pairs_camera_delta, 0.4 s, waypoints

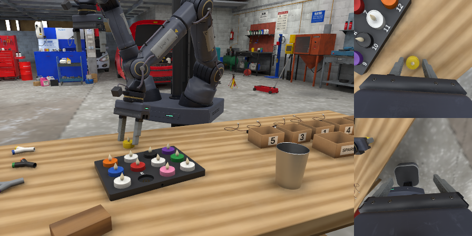R -330 -264 974, 0 96 28, -90 -12 42, 110. L -156 68 817, -14 99 4, -86 -14 49, 50. Camera 318, 0 -96 -28

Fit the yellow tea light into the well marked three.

R: position x=+0 y=+0 z=+0 | L: position x=+0 y=+0 z=+0 rotation rx=-0.1 ry=-0.1 rz=+0.2 grip=-50
